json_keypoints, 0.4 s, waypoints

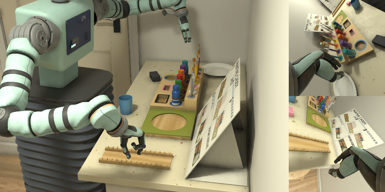R 453 -359 122, 0 0 -100, 63 77 0, 12, tips 13 22 104, 13 56 106, 5 36 62. L 369 538 191, 8 26 -96, -53 83 18, 14, tips 13 -27 103, 18 -52 105, 3 -54 105. Base. Camera 843 -1239 780, -33 84 -44, 94 35 -3
{"right": {"points": [452.9, -359.0, 241.6, 443.2, -371.4, 121.6, 463.2, -347.0, 121.6], "thumb": [12.8, 22.3, 104.5], "index": [12.6, 56.5, 105.7], "middle": [5.3, 36.4, 62.4]}, "left": {"points": [360.0, 507.1, 306.3, 360.3, 552.6, 193.9, 378.5, 524.4, 187.8], "thumb": [13.0, -26.7, 103.5], "index": [17.7, -52.5, 104.8], "middle": [3.3, -54.3, 104.6]}, "base": [0.0, 0.0, 0.000]}

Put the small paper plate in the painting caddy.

{"right": {"points": [452.7, -359.3, 241.6, 443.1, -371.4, 121.5, 463.0, -347.1, 121.6], "thumb": [12.9, 22.4, 104.5], "index": [12.4, 56.4, 105.6], "middle": [5.3, 36.5, 62.6]}, "left": {"points": [378.1, 521.4, 292.4, 400.9, 583.6, 190.6, 407.0, 549.4, 177.8], "thumb": [12.7, -24.3, 103.9], "index": [17.7, -53.8, 105.0], "middle": [3.3, -54.4, 104.8]}, "base": [0.0, -0.1, 0.000]}
